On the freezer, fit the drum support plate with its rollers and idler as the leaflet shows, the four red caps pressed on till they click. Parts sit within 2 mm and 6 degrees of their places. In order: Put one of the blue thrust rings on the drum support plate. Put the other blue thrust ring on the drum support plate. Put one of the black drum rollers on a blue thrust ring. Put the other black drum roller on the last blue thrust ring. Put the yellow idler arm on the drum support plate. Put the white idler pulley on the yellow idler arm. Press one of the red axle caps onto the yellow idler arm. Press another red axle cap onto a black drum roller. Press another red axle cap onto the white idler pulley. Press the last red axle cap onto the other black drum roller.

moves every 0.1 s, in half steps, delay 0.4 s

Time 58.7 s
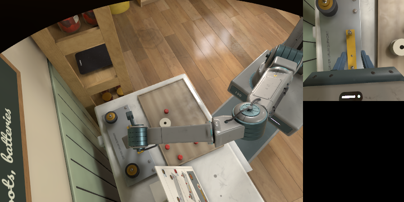C559 R468717330484593534590500544042e565653316

R528498514513470509507
R528498514511470510500
R527500512509470511505e552464494
R527500512510470513500e548458500
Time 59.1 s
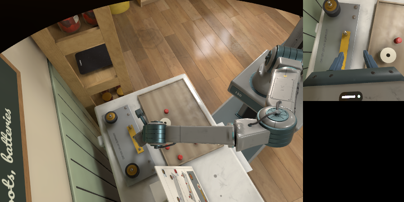C559 R476714334470588536578501563055e581647308

R526500514508470514500e543452507
R526500514508470514500
R529502515507470515500
R529504515506470513500
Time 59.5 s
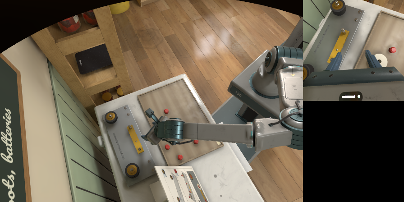C559 R483713337453581534559500581067e595639305

R529504520506470513500
R531504521505470515500
R533500520505470515500
R534496517503470516500
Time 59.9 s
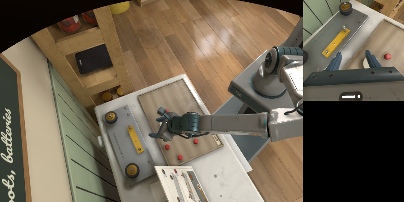C559 R488714339439575527541500591067e600628309

R534500513500472515500
R530502513499478512500
R522502510498486505500
R513502505499494503500
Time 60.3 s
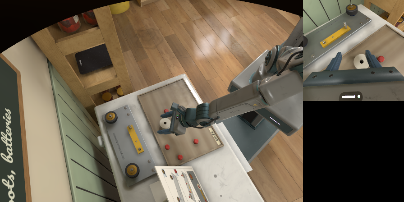C559 R496715344426566512516499599067e589602336

R503500503500498500500
hold
hold
R491512504500502500500
